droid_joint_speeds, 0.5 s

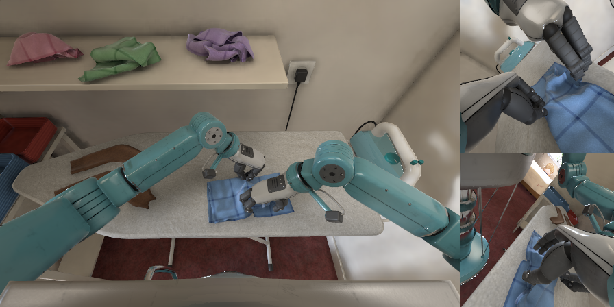R joints 28 40 -50 123 64 -70 -30, 305 -85 943, 0 0 -100, 3 100 0, 52, tips 15 14 124, 21 80 126, 4 80 126. L joints 43 10 -57 85 58 -68 -33, 409 -55 921, 0 0 -100, -6 100 0, 0, tips 16 -33 124, 21 -47 124, 5 -44 124. Torso joints 410. Base. Head 0 54. Camera 110 0 1457, 58 0 -81, 0 -100 0

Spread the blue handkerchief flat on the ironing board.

[0.04, -0.13, -0.08, -0.21, 0.01, 0.02, -0.15, 0.55, -0.001, -0.007, 0.002, 0.001, 0.002, 0.002, 0.000, -0.003, 0.001, -0.02, 0.00, -0.01, -0.01, -0.01, 0.02, -0.02, 1.00, 0.000, 0.000, 0.000, 0.000, 0.000, 0.000, 0.000, 0.000, 0.000, 0.000, 0.000, 0.000, 0.000, 0.00, 0.00]
